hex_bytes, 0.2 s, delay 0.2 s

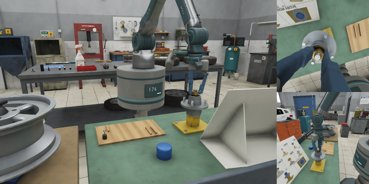R 253 234 844, 0 100 0, -94 0 33, 26. Base. Camera 418, 0 27 96, 100 0 0

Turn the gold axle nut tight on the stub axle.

7C87F58007EA802C5EFFC800800800
